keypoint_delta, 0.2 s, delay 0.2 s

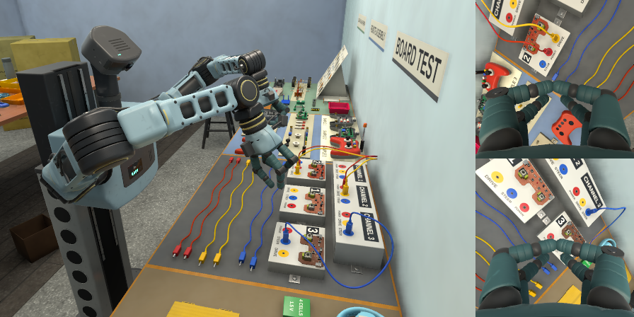R 94 380 691, 43 90 -10, 55 -35 -76, 0, tips 19 -4 109, 19 8 109, -19 17 131, -19 -17 131. L 118 382 1053, 35 93 -13, -91 30 -28, 0, tips 19 4 109, 19 -8 109, -19 -17 131, -19 17 131. Base. Camera 539, -1 43 90, 100 1 0

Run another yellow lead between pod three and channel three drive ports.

R466517465444513479453515486t500501498i500497498m500500500r500500500 L493517500474509533485508528t500499499i500503499m500500500r500501500 B500500500
